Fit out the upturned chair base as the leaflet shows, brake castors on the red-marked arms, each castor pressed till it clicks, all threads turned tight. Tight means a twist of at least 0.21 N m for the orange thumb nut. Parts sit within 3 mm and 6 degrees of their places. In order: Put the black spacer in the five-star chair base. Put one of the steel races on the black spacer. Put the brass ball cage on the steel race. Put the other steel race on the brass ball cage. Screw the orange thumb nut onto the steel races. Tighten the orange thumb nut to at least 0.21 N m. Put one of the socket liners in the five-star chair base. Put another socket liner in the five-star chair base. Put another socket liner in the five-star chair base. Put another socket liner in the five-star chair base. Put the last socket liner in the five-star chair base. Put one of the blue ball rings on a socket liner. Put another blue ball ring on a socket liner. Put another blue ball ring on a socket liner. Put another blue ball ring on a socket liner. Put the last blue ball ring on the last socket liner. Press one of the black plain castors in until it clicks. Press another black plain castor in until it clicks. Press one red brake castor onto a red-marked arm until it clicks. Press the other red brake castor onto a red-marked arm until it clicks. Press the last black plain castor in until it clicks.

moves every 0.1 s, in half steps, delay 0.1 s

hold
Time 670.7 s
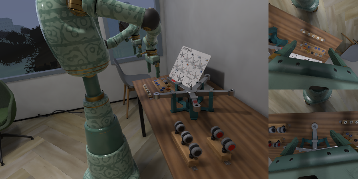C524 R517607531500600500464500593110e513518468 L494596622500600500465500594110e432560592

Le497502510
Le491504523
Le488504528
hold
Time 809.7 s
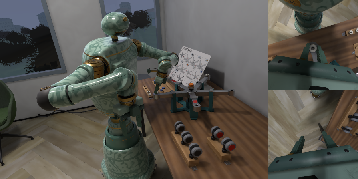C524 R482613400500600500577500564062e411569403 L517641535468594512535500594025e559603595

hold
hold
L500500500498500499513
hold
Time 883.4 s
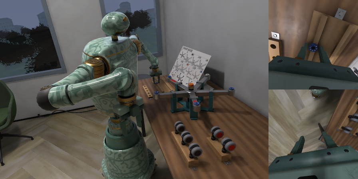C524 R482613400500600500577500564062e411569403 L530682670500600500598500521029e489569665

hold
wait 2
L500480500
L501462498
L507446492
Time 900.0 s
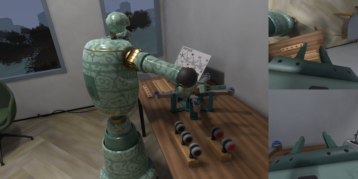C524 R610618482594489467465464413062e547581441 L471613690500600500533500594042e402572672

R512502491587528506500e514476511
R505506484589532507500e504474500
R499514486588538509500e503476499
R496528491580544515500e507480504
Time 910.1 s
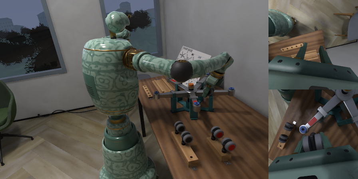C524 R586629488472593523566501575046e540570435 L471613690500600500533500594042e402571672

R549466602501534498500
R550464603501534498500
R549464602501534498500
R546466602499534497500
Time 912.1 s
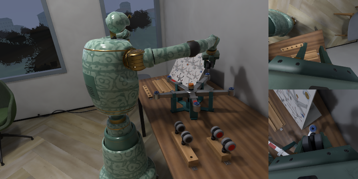C524 R624625581505594534599501484046e571567511 L471613690500600500533500594042e402572672

R499500497
hold
hold
R500500500
R500500504
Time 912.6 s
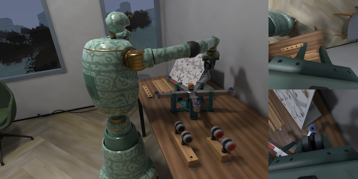C524 R625626581505594533599500484046e571568511 L471613690500600500533500594042e402572672

R499502509
R500502512
R501504510
R501502510
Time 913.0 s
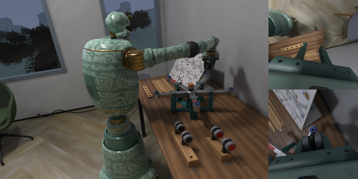C524 R625626583505594533599500484046e571568513 L471613690500600500533500594042e402572672

R501502510501502498500
R498502511
R498504511
R501502510
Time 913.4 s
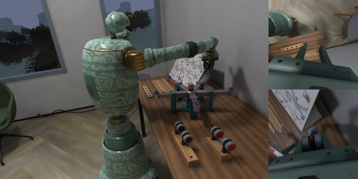C524 R625627585506594534599500483046e571569515 L471613690500600500533500594042e402572672

R501502510
R500504507
R499508502
R498510499
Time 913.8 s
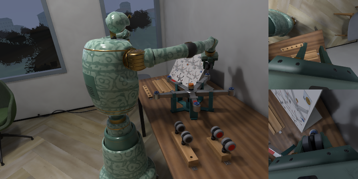C524 R625629587506594534599500483046e570570519 L471613690500600500533500594042e402572672

R499510497
R501510498
R500510500
R498510499
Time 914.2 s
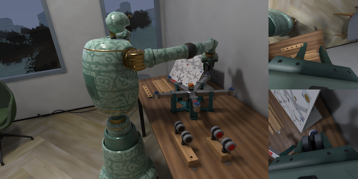C524 R625631587506594534599500483046e570572519 L471613690500600500533500594042e402572672

R499512497
R501510498
R501510498
R498510499
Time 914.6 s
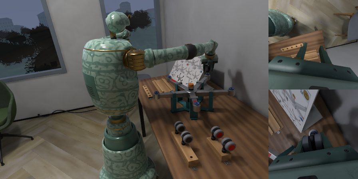C524 R625634587506594534599500483046e570573519 L471613690500600500533500594042e402572672

R498510499
R499510497
R501510498
R501510498
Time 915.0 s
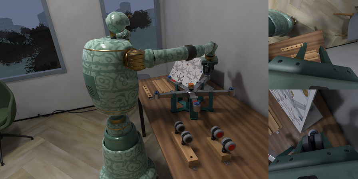C524 R625636587506594534599500483046e570574519 L471613690500600500533500594042e402572672

R499510497
R499512497
R499516497
R499522497
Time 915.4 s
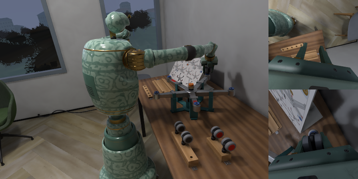C524 R625637588506594534599500483046e569575520 L470613690500600500533500594042e402572672

R499526497
R500530496
R503502499500500500500
R501502498
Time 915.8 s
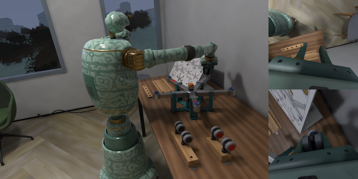C524 R625637588506594534599499483046e569576520 L470614690500600500533500594042e402572672

R501502498500500500500
R501502498
hold
hold
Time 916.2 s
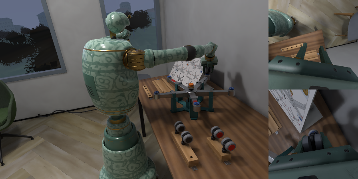C524 R625637588506594534599500483046e569575520 L471613690500600500533500594042e402572672

R499498497500500500500
R499494497
hold
R499492497
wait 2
R499496497500500500510
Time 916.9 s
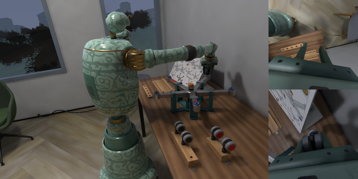C524 R625637588506594534599500483046e569575519 L471613690500600500533500594042e402572672

R499500497500500500516
hold
R500498500
R500482500
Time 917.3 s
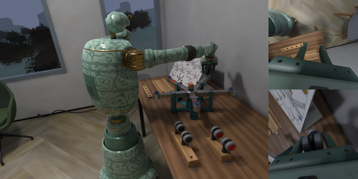C524 R625637587506594534599500483062e569575520 L471613690500600500533500594042e402572672

R498462499
R498438499
R499422497500498500500
R496424491499492502500
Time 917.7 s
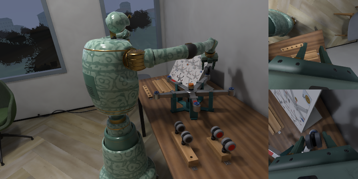C524 R625628587506594534599499483062e570572518 L471613690500600500533500594042e402572672

R488436477497484501500
R477450449495476501500
R468458420495468501500e511470411
R460472399495464501500
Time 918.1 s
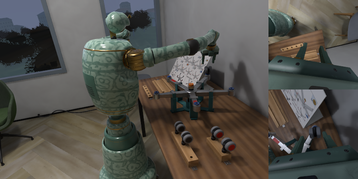C524 R622616580502595532600500496062e571565512 L471614690500600500533500594042e402572672

R457484390493462500500
R453496388493460500500
R452504390493460500500
R452512390491460499500
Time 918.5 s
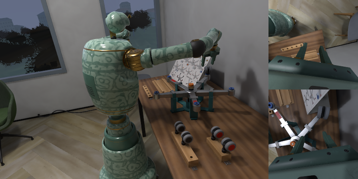C524 R613613558495596527597499523062e571562489 L471613690500600500533500594042e402571672

R452516390491460499500
R451518391493460500500
R450522393493460500500
R450524393492460498500
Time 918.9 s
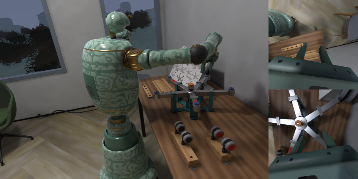C524 R603616536490597520587499550062e566564469 L471613690500600500533500594042e402571672

R450524393492460498500
R447524394494460499500
R446522395495460497500
R443520396495460497500
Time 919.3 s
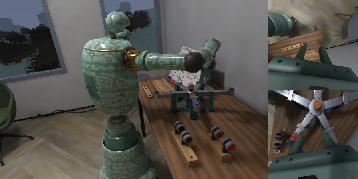C524 R592621514488598513569499572062e557568452 L471613690500600500533500594042e402571672

R441518397494460494500
R437520399494460494500
R434522404496462495500e415514432
R430528411496462495500e407520437
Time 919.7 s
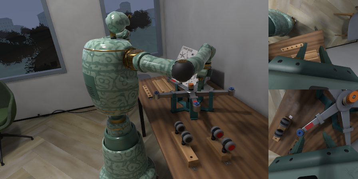C524 R579624494490599506546499589062e541570436 L471613690500600500533500594042e402571672

R426536418496460495500e400524445
R422544428498460496500e399526455
R419550433499462495500e392528466
R419556440499462495500e385532470
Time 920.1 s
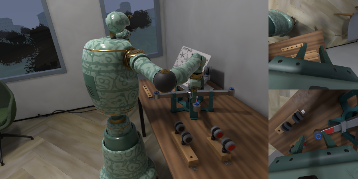C524 R563633478493600502519499598062e520575425 L471613690500600500533500594042e402572672

R420562447500462493500e381542484
R425564457500464493500e386546495
R435562465499468495500e397534501
R450552475499476497500e426508502
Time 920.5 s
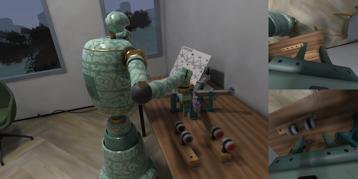C524 R547646467498600500493500600062e495584421 L471613690500600500533500594042e402572672

R466542482501486498500e457492502
R484536492e485488498
R495530497e508486498
R500518500e515480495
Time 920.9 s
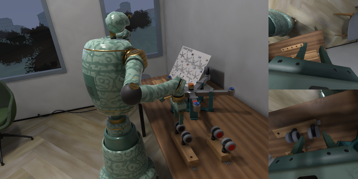C524 R541655465499600500483500599062e485584422 L471613690500600500533500594042e402572672

R500508500e514482497
Re508482495
R498500499
hold
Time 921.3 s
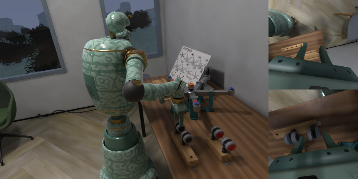C524 R541656464499600500484500599062e487580421 L471613690500600500533500594042e402572672

hold
R500516500499500502500e520490498
R498536499498500503500e537484497
R498556499e537504501
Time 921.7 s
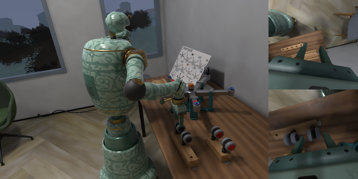C524 R541659465499600500484500599062e489579421 L470613690500600500533500594042e402572672

R500566500499500502500e527524502
R499556502
R500540500
R500520500
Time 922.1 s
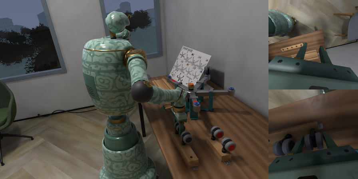C524 R541671465497600499483501599062e496582421 L471613690500600500533500594042e402571672

hold
R498500499
R498500499500500500460
R500500500500500500460
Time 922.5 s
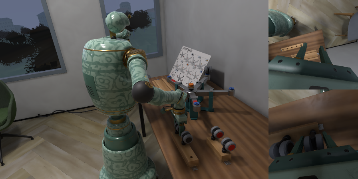C524 R541673464497600499483501599062e497583421 L471613690500600500533500594042e402571672

R500500500500500500460
R500500500500500500490
R500500500500500500490
R500500500500500500490
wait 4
R500488500
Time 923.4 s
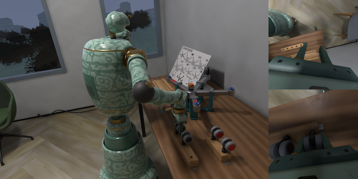C524 R541673465497600499484501599047e497583421 L471613690500600500533500594042e402571672

R500474500
R500460500e483486497
R498456499
R498462499
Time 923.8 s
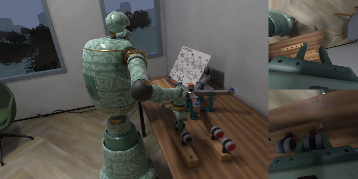C524 R541667465497600499484500599047e495581421 L471613690500600500533500594042e402571672

R500472500
R500486500
hold
hold
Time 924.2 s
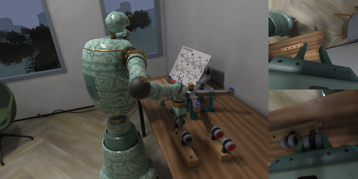C524 R541662465497600499484501599047e494578421 L471613690500600500533500594042e402572672

R507486500500498500500
R518470501500496500500
R535458504500492500500e522488499
R551450508500488500500e533490499
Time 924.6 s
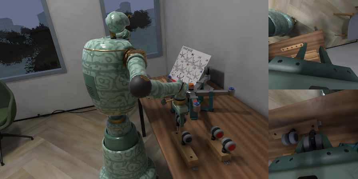C524 R543658465497600499482501598047e495576421 L471613690500600500533500594042e402572672

R570442512501484498500e552488503
R581436513501484498500e565490509
R586436519500482500500e574494512
R586438524500482500500
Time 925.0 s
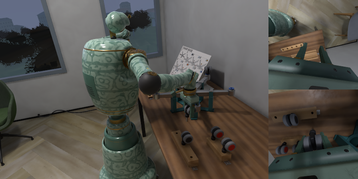C524 R560644468498600499469500595047e508574422 L471613690500600500533500594042e402572672

R586442531499482497500
R586446535499484497500
R585448544501484498500
R584452550501482498500
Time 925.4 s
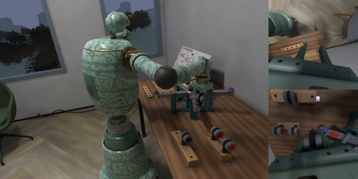C524 R577634474498600499459500591047e522572425 L471613690500600500533500594042e402572672

R582456554499482497500
R581458556499482497500
R582456558501484498500
R583456557501484498500
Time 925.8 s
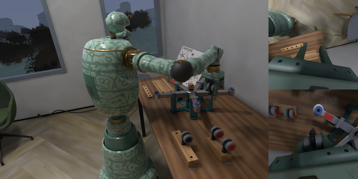C524 R594625485499600499447500585047e540570435 L471613690500600500533500594042e402572672

R583458557501482498500e573488569
R584462558499482497500e568484578
R586466559499484497500e563484585
R586476563499484497500e556486590
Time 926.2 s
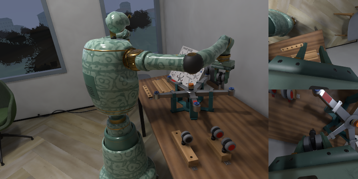C524 R612616497498600500437499578047e555568450 L471613690500600500533500594042e402571672

R585486565500482496500
R584494567500482496500
R581506567500484496500
R574520563500486496500
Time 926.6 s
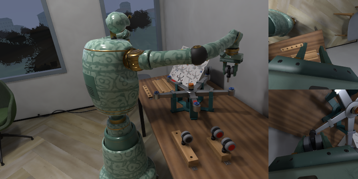C524 R630614511498600500428499569047e567566471 L471613690500600500533500594042e402572672

R554536546500488496500
R533544527
R517540510499496497500
R507532500
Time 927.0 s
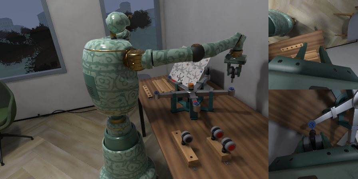C524 R640622520499600500423499564046e572569492 L471613690500600500533500594042e402572672

R502520497
R499508497
hold
hold
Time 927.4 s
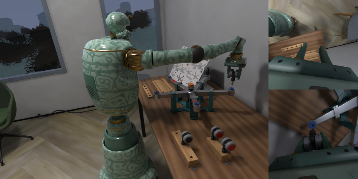C524 R640625520500600500423500563046e572571494 L471613690500600500533500594042e402572672

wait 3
R499498497
hold
hold
R498498499
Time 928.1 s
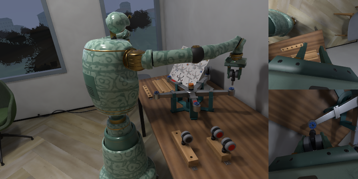C524 R640626519500600500423500563046e572571494 L471613690500600500533500594042e402572672

hold
hold
R498500499
R495502497
R492506493
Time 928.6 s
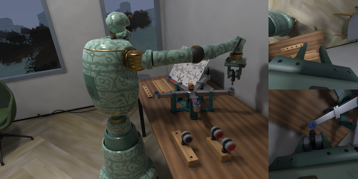C524 R640626519500600500423500563046e572571493 L471613690500600500533500594042e402572672

R491508492
R492508493
R494506494
R494506494
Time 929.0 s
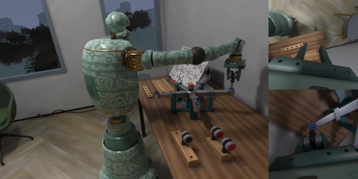C524 R639627518500600500423500563046e572572490 L471613690500600500533500594042e402572672

R497508498
R498510499
R500510500498500499500
R500510500
